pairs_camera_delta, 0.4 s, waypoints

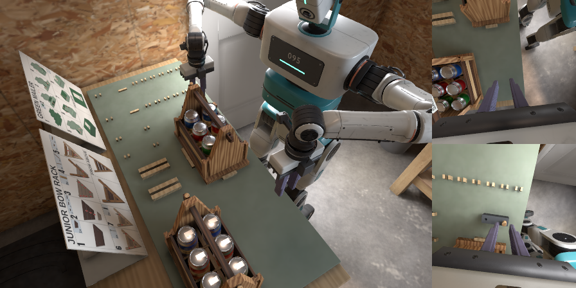R -74 -208 1298, 0 63 78, 87 -39 31, 30. L 190 119 835, 0 63 78, 87 -39 31, 32. Base. Camera 967, 0 -62 -78

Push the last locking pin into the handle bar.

R: position x=+0 y=+12 z=+15 rotation rx=+0.0 ry=-0.1 rz=+0.0 grip=-23 | base forward=+0 left=+0 turn_left=+0.0
